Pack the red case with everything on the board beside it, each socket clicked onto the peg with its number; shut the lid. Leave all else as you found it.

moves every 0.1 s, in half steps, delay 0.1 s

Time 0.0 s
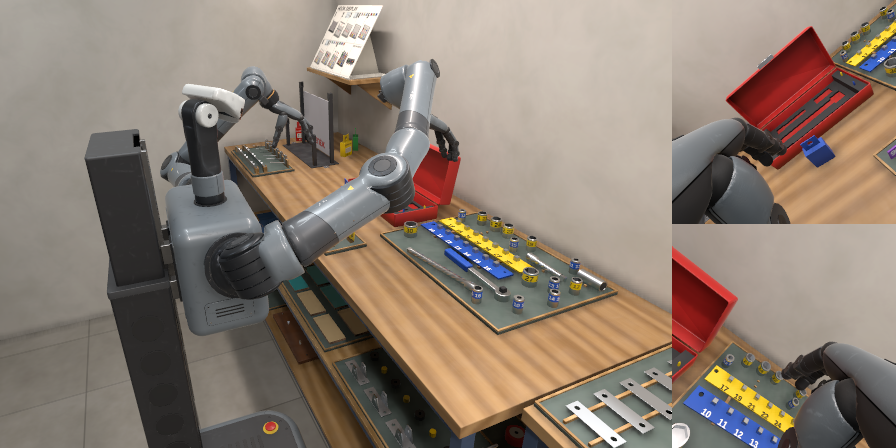C525 R559594553500600500593501536096t517487622i529606624m506607625r482607621e522578462 L463602626500600500407500463096t517513622i529394623m506393625r482393621e378616601

hold
R500496500 L500496500
R500484500e500486500 L500484500e500486500
R500470500e500470500 L500470500e500470500
R498458498e500458500 L500458498e500458500
R498450498e498454502 L498450498e502454502
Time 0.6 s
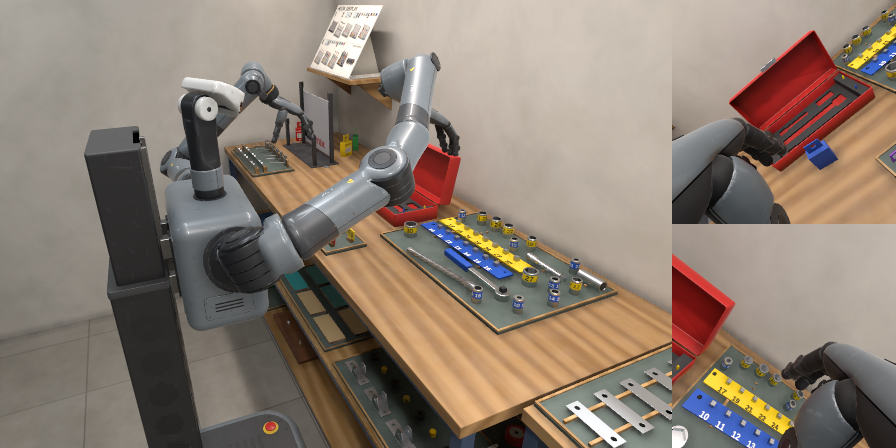C525 R559589553499600500593501536096t517487622i529606624m506607625r482607621e522575462 L463598626500600500407500463096t517513622i529394623m506393625r482393621e378612601

R500450500e498454502 L500450500e502454502
R500454500e498456502 L500452500e502454500
R500460500e500460500 L500460500e500460500
R500462500e500460500 L500462500e500462500
R500462500e500460500 L500462500e498462500
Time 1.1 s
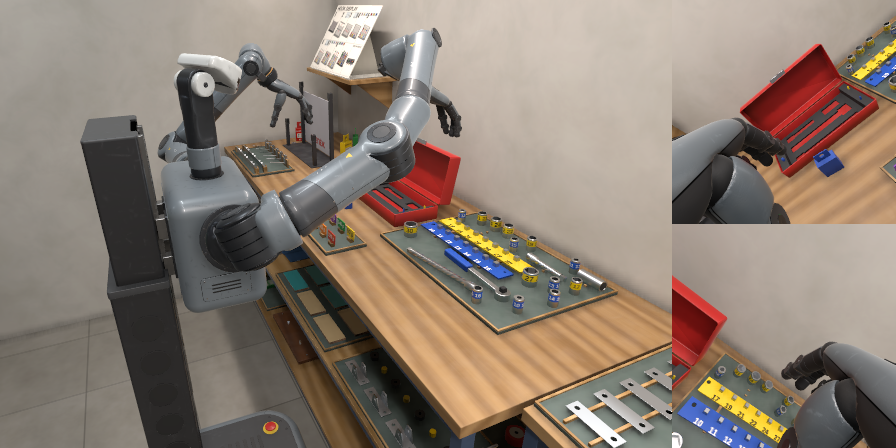C525 R558576553499600500593501536096t517487622i529606624m506607625r482607621e521561463 L463584626500600499407500463096t517513622i529394623m506393625r482393621e379598601

R500460500e500460500 L500460498e500460500
R500458500e500460500 L500460498e500460500
R500460500e502460500 L500460500e500460500
R500462498e502460498 L500462500e498460498
R500470498e504464496 L500468500e496464498
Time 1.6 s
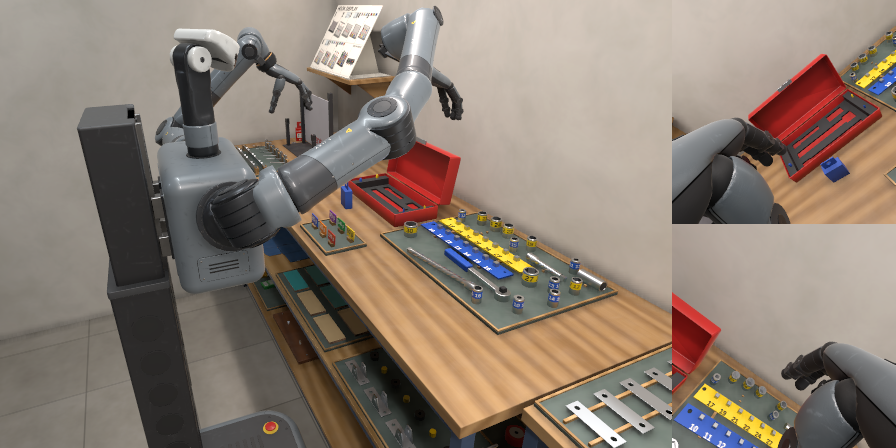C525 R558566553500600500593501536096t517487622i529606624m506607625r482607621e521552463 L463574626500600500407500463096t517513622i529394623m506393625r482393621e379589601

R500482500e504476496 L500482500e496478498
R500494500 L500494500
hold
hold
hold
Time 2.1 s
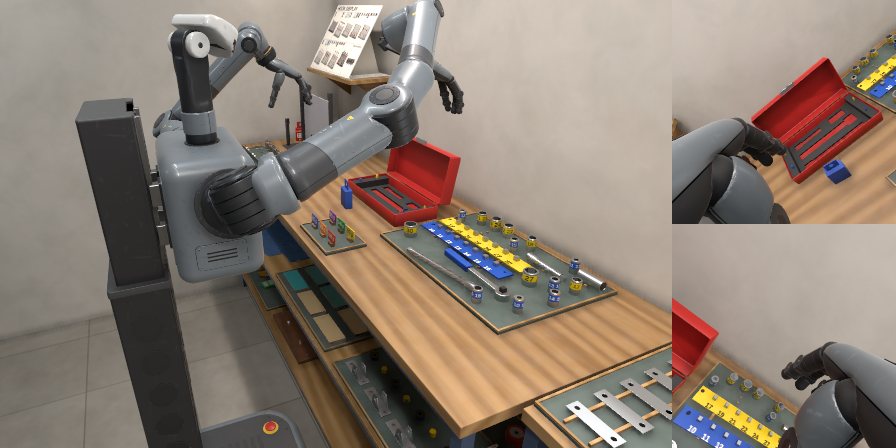C525 R559563553500600500593501536096t517487622i529606624m506607625r482607621e522547462 L463571626500600499407500463096t517513622i529394623m506393625r482393621e378584601

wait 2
Lr501507501
Lr503532498
Lr505561475
Lr504556450
Lr502530454
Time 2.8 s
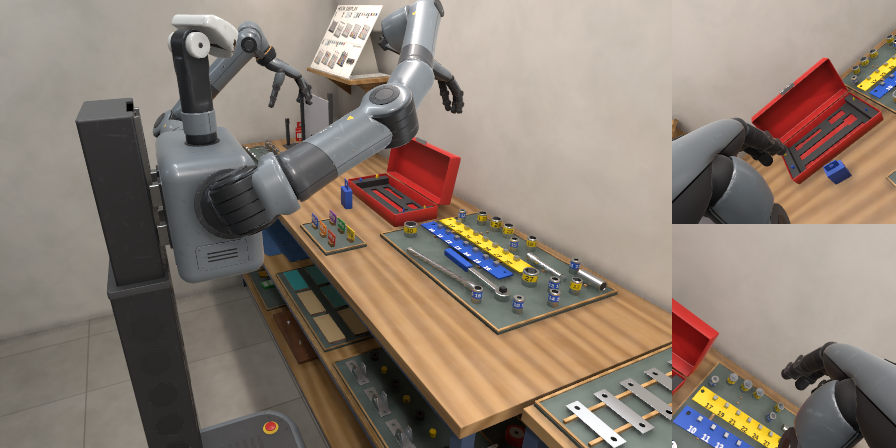C525 R559563553500600500593501536096t517487622i529606624m506607625r482607621e522547462 L463571626500600500407500463096t517513622i529394623m506393625r485430617e378584601

hold
Lr500501493
Lr500500495
R500498490 L508506494t500495501i500504501m500505500
R498500468 L524520484t500490502i499510501m500511500r500499497
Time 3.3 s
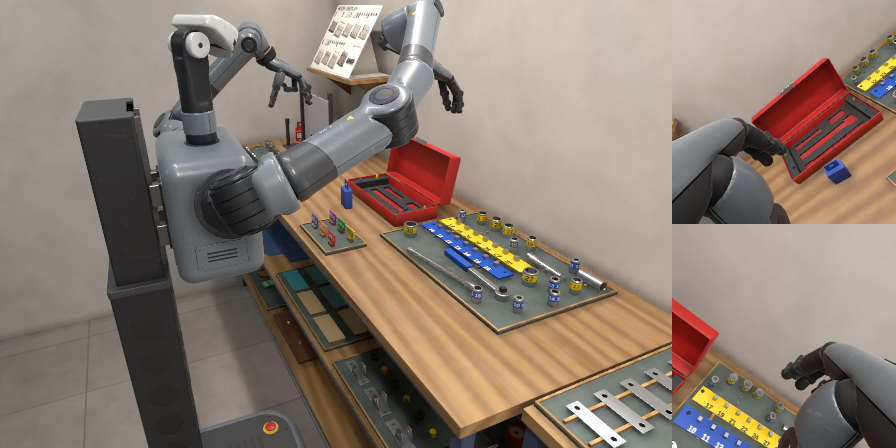C525 R558563553500600500593501536096t517487622i529606624m506607625r482607621e522547461 L463571626500600500407500463096t517513622i529394624m506393625r487460569e378584601

R498500440 L544540472t500486502i499511501m500512500
R498498410 L566558460t500488501i499512500m500512500
R498498390 L580570450t500493500i499511500m500512500
R498500380 L584574448i499511500m500512500
R496500378 L576570454500502500500t500497498i499511500m500512500
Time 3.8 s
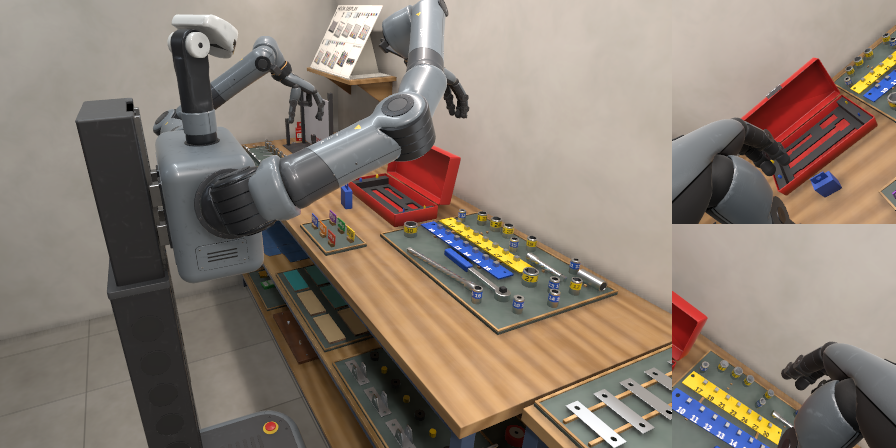C525 R558562535500600500593500536096t517487622i529606623m506607625r482607621e527548444 L477583618500600500407500463069t517497625i527411625m506410625r487460567e379583601

R494498378 L558554466t500491500i499511500m500512500
R494498378 L536534478t500489500i499510500m500507500
R494498376 L514514490t500489500i500505500m500505500
R494498376 L502504496t500490500i500503500m500503500
R496498376500500502500 Lt500497499i500504499m500504499
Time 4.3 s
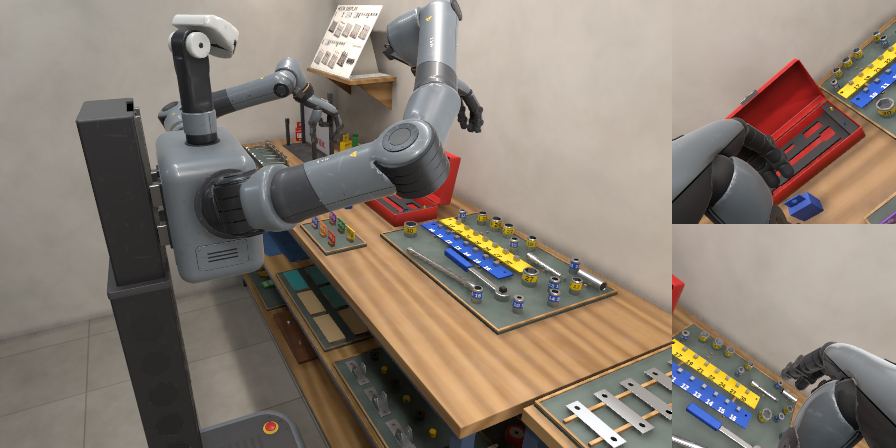C525 R556563498501600500593500536096t517487622i529606623m506607625r482607621e522553407 L490595610499600500407499464042t517485624i526427625m506426625r487460567e382578603

R496498378 Lt501482497i499512498m500511497r500500498
R496498378 Lt500498500i500500501m500501500r500500499
R496498376 Lt500490499i500502500m500503500
R496500376 Lt499505501i501494500m500495501r500500501
R496500376 Lm500497501
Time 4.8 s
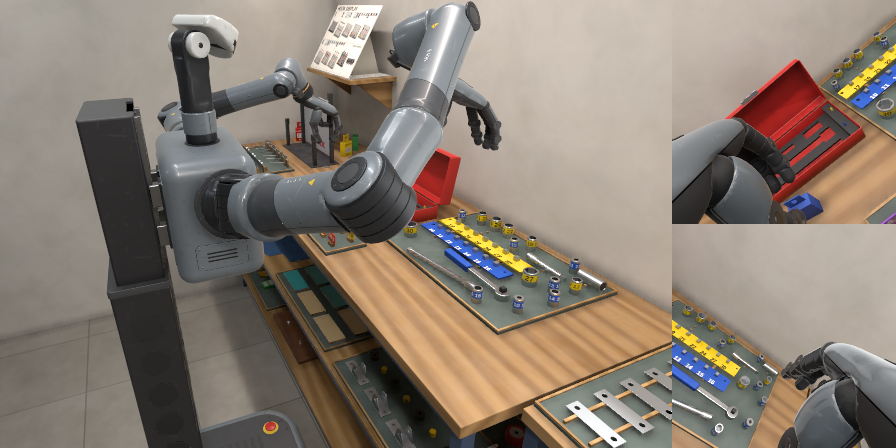C525 R555563469500600500593500536096t517487622i529606623m506607625r482607621e505555385 L490596610500600500407500464027t517475623i525431625m506431624r487460566e382578603

R496498378
R496498380
R496500384e388480478 Lm500499500
R496498404e426498486 Li500500501e498494498
R498498440e472518488
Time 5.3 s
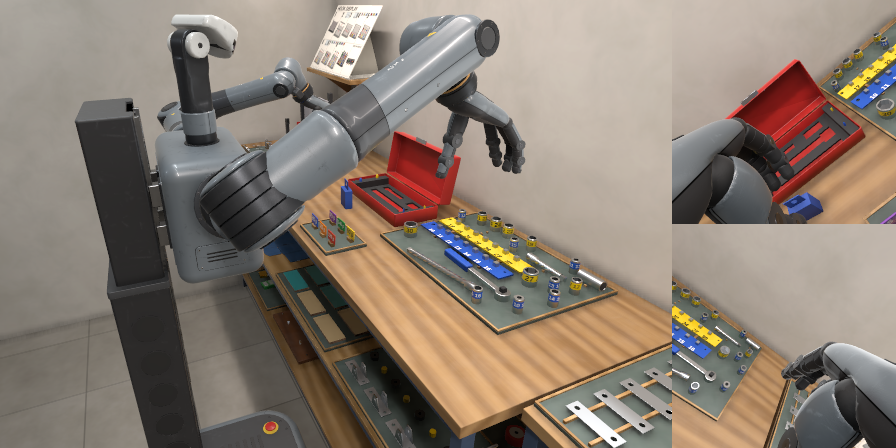C525 R554563436500600500593500536096t517487622i529606623m506607625r482607621e472549372 L490595610500600500407500464033t516478623i526428624m506428625r487460566e382578603

R500500472e506526490 L502500500
R502500484e518532490
R502500482498502500500e520534492
R498498482e522538492
R498498490498500500500e522530496
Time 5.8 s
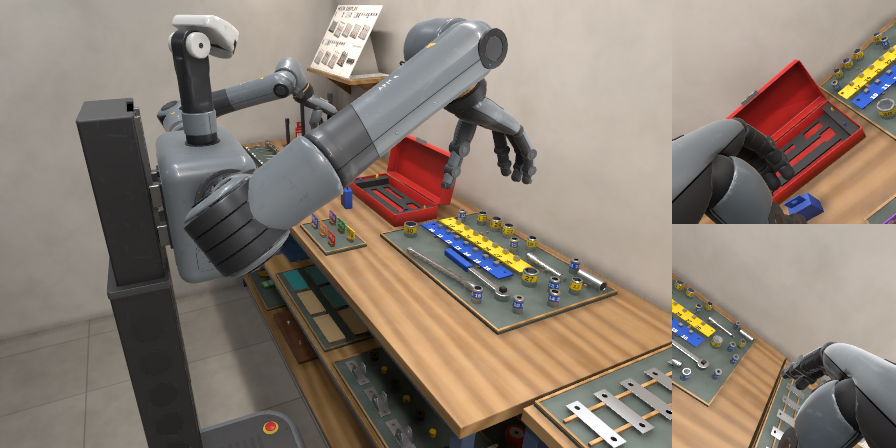C525 R554563426500600500593500536096t517487622i529606623m506607625r482607621e471556369 L490596610500600500407500464034t516478623i526428625m506428625r487460566e382577603

Re514512500
hold
hold
hold
hold
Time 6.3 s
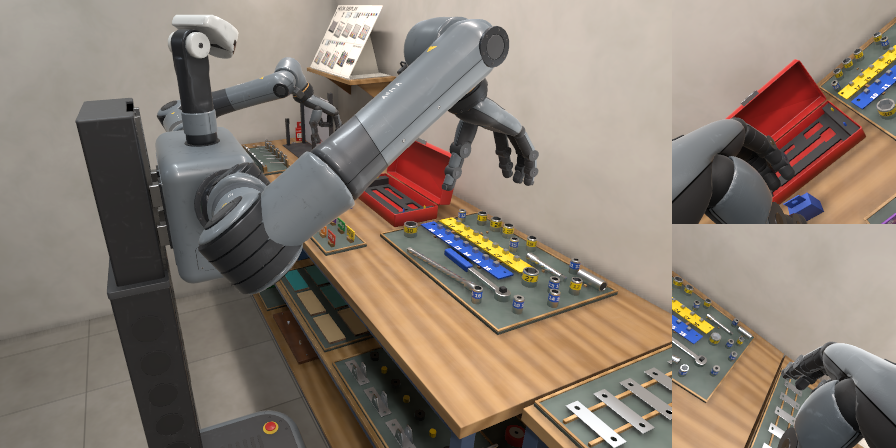C525 R554563425500600499593500536096t517487622i529606623m506607625r482607621e474560368 L490595610500600500407500464034t516478623i526428625m506428625r487460566e382577603

Le510524506
Re500500500 L500500502e518548510
L500498504e526556512
L498500502e524556508
Le534562508
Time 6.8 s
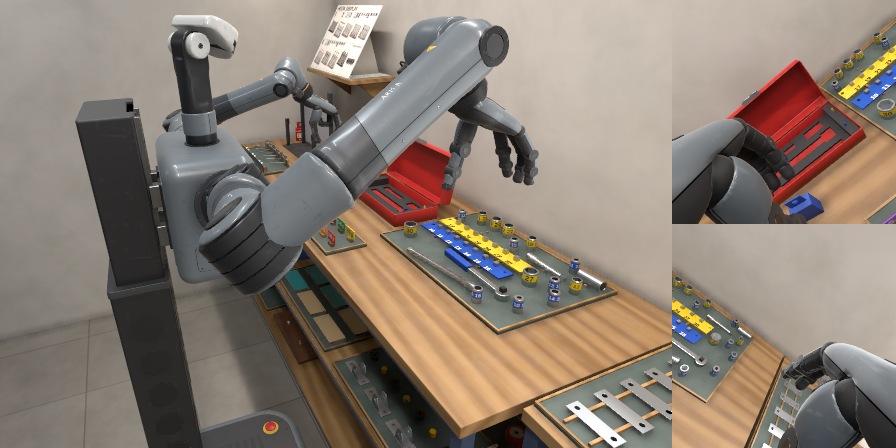C525 R554563425500600500593500536096t517487622i529606623m506607625r482607621e474561369 L490595610500600500407500464034t516478623i526428625m506428625r487460566e385585604

L500498500502500500500e538564506
R500502498 Le546568504
L500498500e550566500
Le554564496
L498500502500498500500e558566490
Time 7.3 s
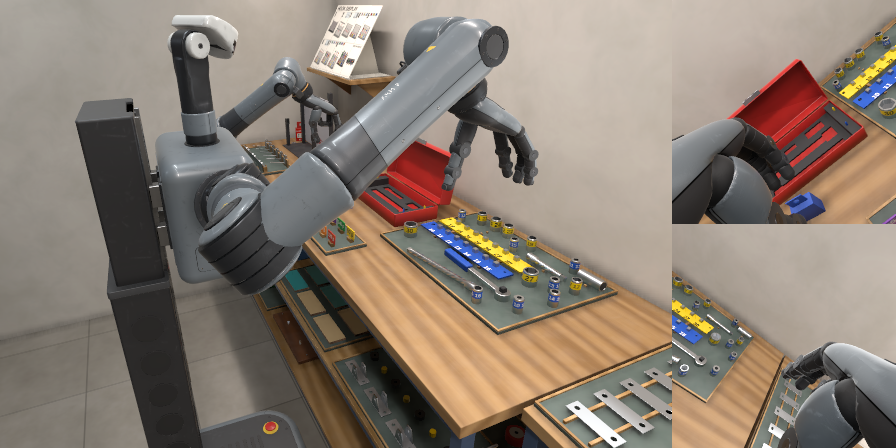C525 R554562425500600500593500536096t517487622i529606623m506607625r482607621e474560369 L490595610500600500406500465034t516478623i526428625m506428625r487460567e399606605

Le562562486
L500500500500500500500e544540490
hold
hold
hold
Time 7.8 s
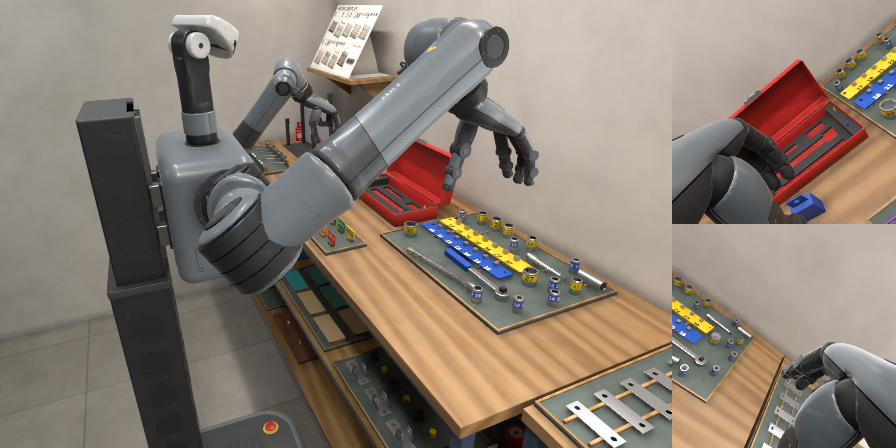C525 R554563425500600500593500536096t517487622i529606623m506607625r482607621e474560368 L491595610500600500407500464034t516478623i526428625m506428625r487460567e408615603

B500500497
B500500489
B500500477
R498500496 L502500498 B500500463
B500500452
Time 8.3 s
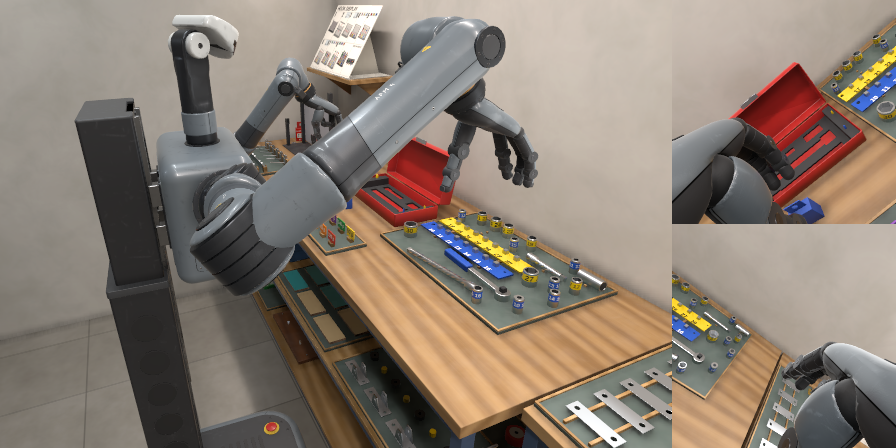C525 R552562421500600499594500533096t517487622i529606623m506607625r482607621e471560367 L494595609500600500406500467034t516478623i526428625m506428625r487460567e412615604

L502498496 B500500443
R500500498 B500500436
B500500429
B500500424
R498500498 B500500422
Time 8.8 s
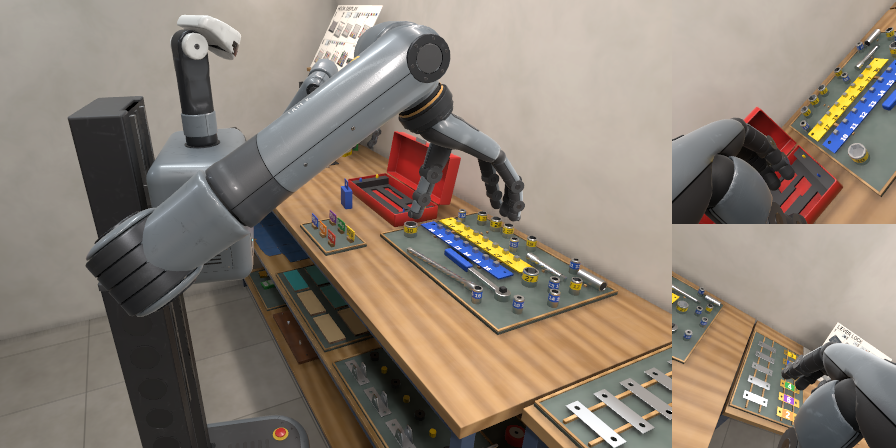C525 R536562393500600500599500512096t517487622i529606623m506607625r482607621e445560359 L520595589500600500401500488034t516478623i526428625m506428625r487460567e439615602

B500500421
B500500423
L500500500 B500500426
B500500432
B500500439
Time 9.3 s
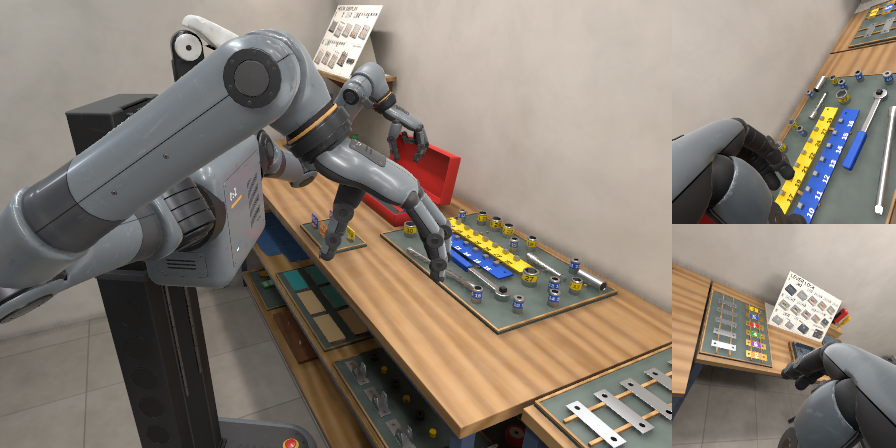C525 R506563363500600500599500483096t517487622i529606623m506607625r482607621e409561357 L547595555500600500401500517034t516478623i526428625m506428625r487460567e473615592

B500500449
R502500502 L500500502 B500500459
L500500504 B500500470
B500500482
R502498502 B500500493
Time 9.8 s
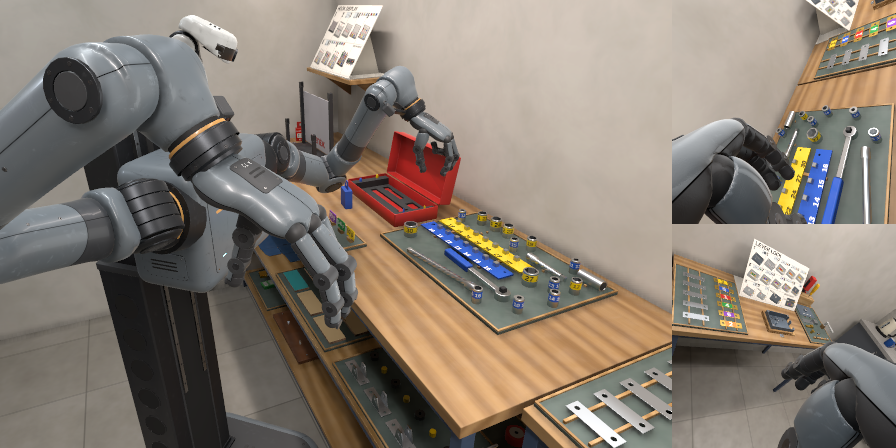C525 R483563350500600500594500466096t517487622i529606623m506607625r482607621e386560361 L559595531500600500406500535034t516478623i526428625m506428625r487460567e492615580

L498500502
R502500502
L500500502
hold
hold
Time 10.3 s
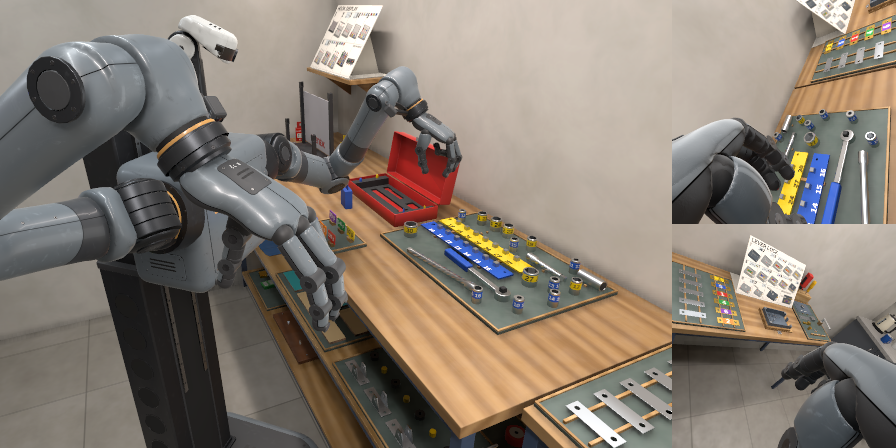C525 R482563349500600500593500464096t517487622i529606623m506607625r482607621e385560361 L559595530500600500407500536034t516478623i526428625m506428625r487460567e494615579

L502502498
L516512486500494500500e498484510
L532524472500488500500e498468518
L552538454500480500500e512466510
L568552440498474500500e532472492
L578558432498470498500e548482474
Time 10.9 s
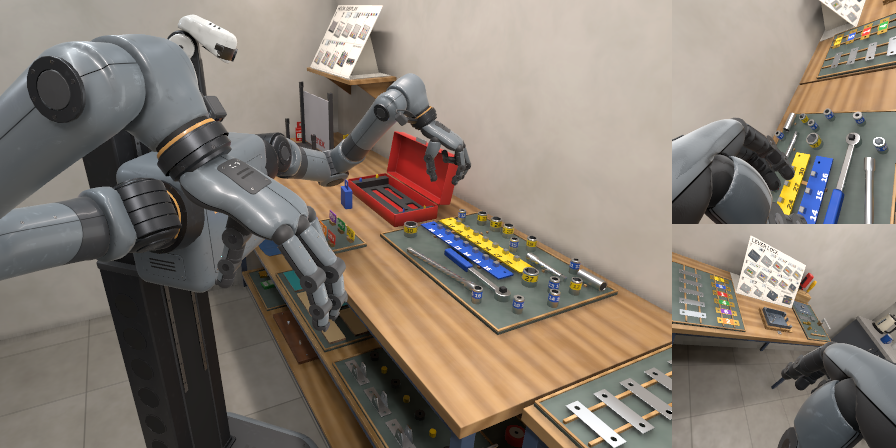C525 R482562350500600500593500465096t517487622i529606623m506607625r482607621e385560361 L566600524499600500404499527034t516478623i526428625m506428625r487460567e494609582

L582562430500468498500e560490456
L584562428500468498500e564500442
L584562426498468498500e564510428
L582562426498468498500
L582562426498468498500
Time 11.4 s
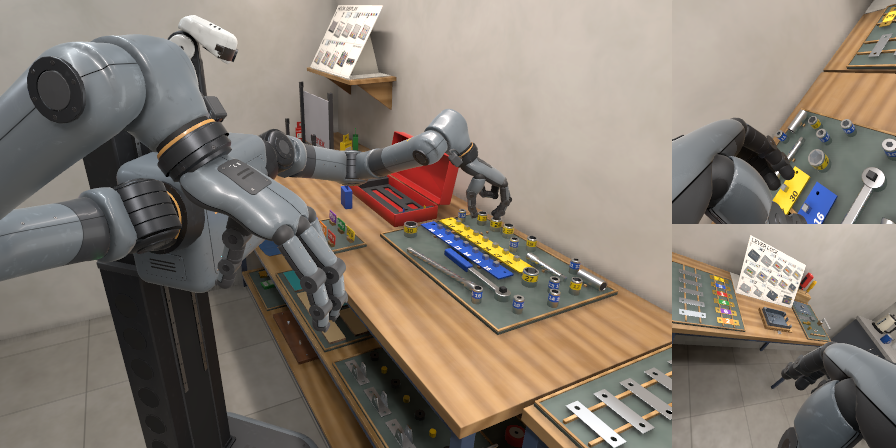C525 R482562349500600500593500464096t517487622i529606623m506607625r482607621e385560361 L588617506499600501400499499034t516478623i526428625m506428625r487460567e510607569

L584564426498468498500
L582564426500468498500
L580560428500470498500
L574556430498472498500
L558546444498478498500
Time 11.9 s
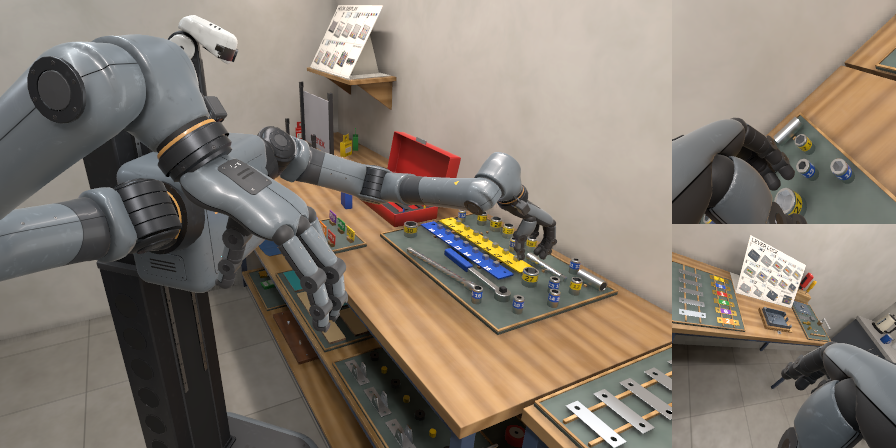C525 R482563349500600500593500464096t517487622i529606623m506607625r482607621e385560361 L610634486499600500405499470034t516478623i526428625m506428625r487460567e524610542

L540532460500484498500
L522514480
L506504492
L500500498500498498500
hold
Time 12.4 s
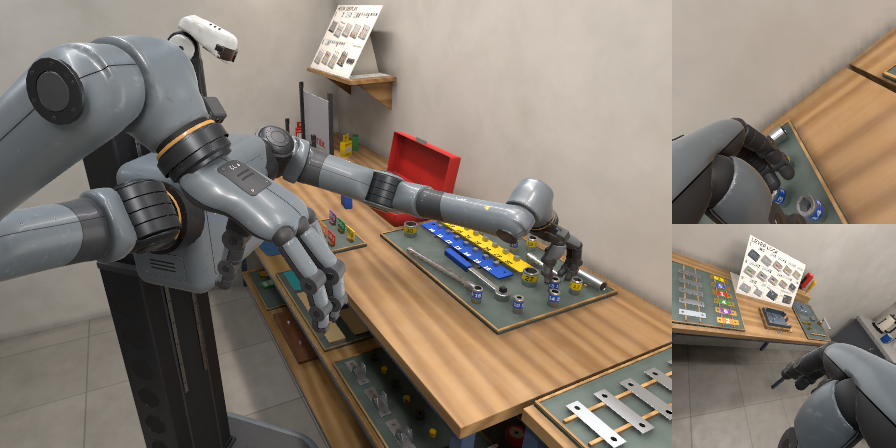C525 R482563349500600500593500464096t517487622i529606623m506607625r482607621e385560361 L619641478499600500409500459034t516478623i526428625m506428625r487460567e527607526

hold
L500522498498502500500
L500544496t500497500i500504500m500503500
L500554496t500495500i499507500m500505500
L500552500m500505500
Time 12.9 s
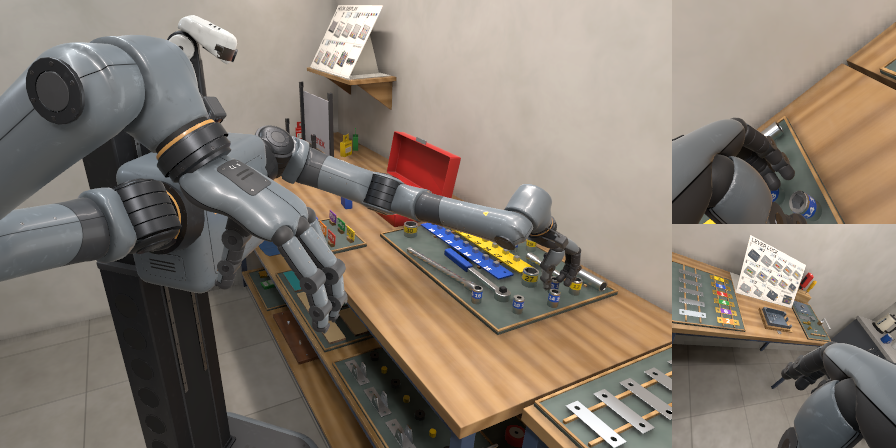C525 R482563349500600500593500464096t517487622i529606623m506607625r482607621e385560361 L619645477500600500409500459033t516478623i526429625m506428625r487460567e526609525

L500532500t500496500i499507499m500505500
L500510500t500496500i499507499m500505500
Li500501500m500505500
Lt500496500m500505500
Lt500499500i500501500m500501500
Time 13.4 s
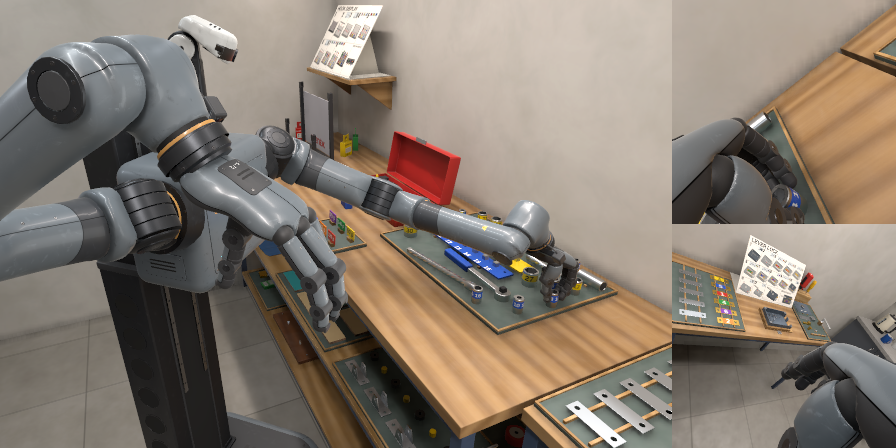C525 R482563349500600500593500464096t517487622i529606623m506607625r482607621e385560361 L619652477500600500409500459018t517472624i525437625m506437625r487460567e525612524

Lt502480493i499511496m500509495r500500499
Lt505462482i498521492m500518490r500500497
L500496500t508452470i498526487m500525485
L500474500t506458477i498522490m500522488r500500497
L498450504t505465483i498519492m500519490r500500497
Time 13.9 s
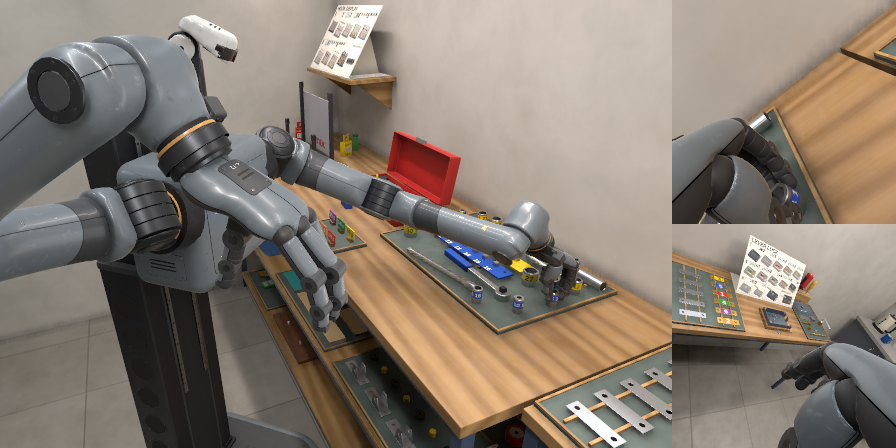C525 R482563349500600500593500464096t517487622i529606623m506607625r482607621e385560361 L619652477500600500409500459012t517467623i525440624m506438624r487460564e525612524

L490428522500502498500t505468485i499518493m500518491r500500497
L478420546500506498500t505465482i498519492m500519490r500500497
L464446580500512498500t506460478i498522490m500522488r500500497
L452482606500516498500t507456474i498524489m500524487
L446502616500518498500t507455472i498525488m500525486r500499498
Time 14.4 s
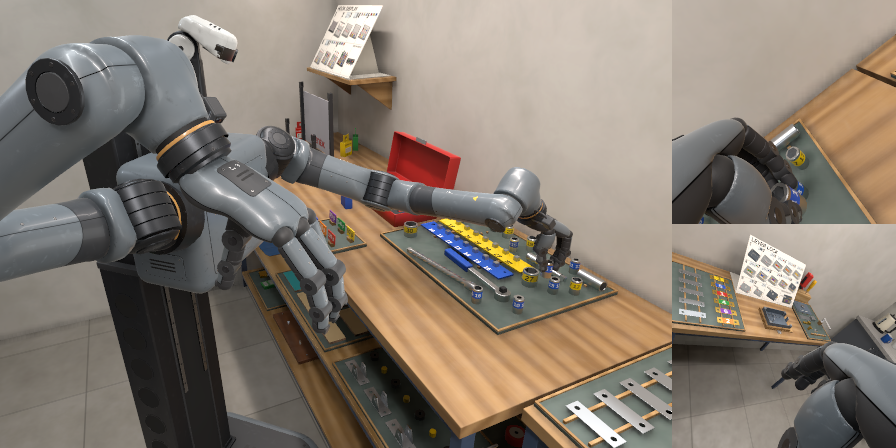C525 R482563349500600500593500464096t517487622i529606623m506607625r482607621e385560361 L615637486501600499407501463012t517467623i525440624m506437624r487460560e524611537

L446504616502518498500e436510626
L444504616502516498500r500499499e428496622
L444504614500516498500
L446504610500518500500m500526485r500499499
L450504604502516500500
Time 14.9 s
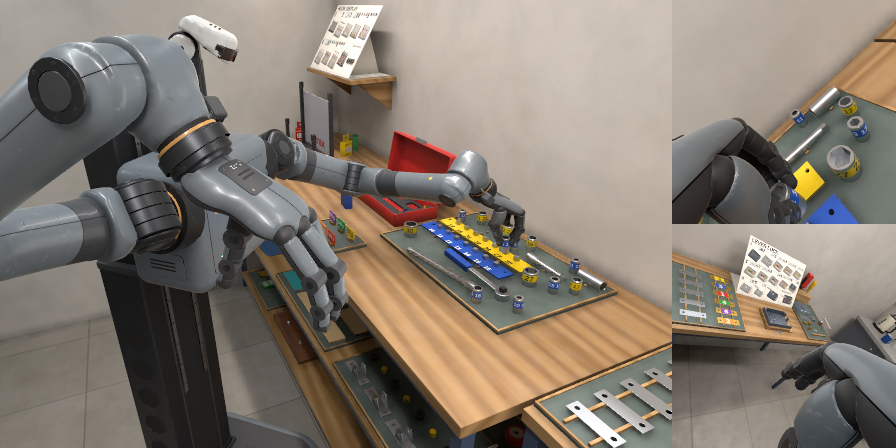C525 R482563349500600500593500465096t517487622i529606623m506607625r482607621e385560361 L599638520504600499402504479012t516467622i525440624m506437624r487458557e501612575

L462504584502512498500
L472502558500508500500
L486500528500504500500
L496500508
hold
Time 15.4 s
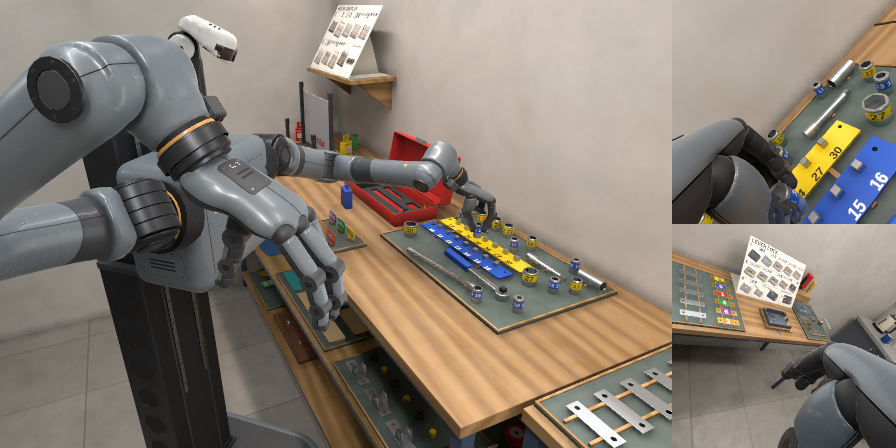C525 R482562349500600500593500464096t517487622i529606623m506607625r482607621e385560361 L591638537505600499401505488012t516467622i525440624m506437624r486458557e490610584

hold
L500502500500500502500
L500514500
L500528500500498504500
L500536498
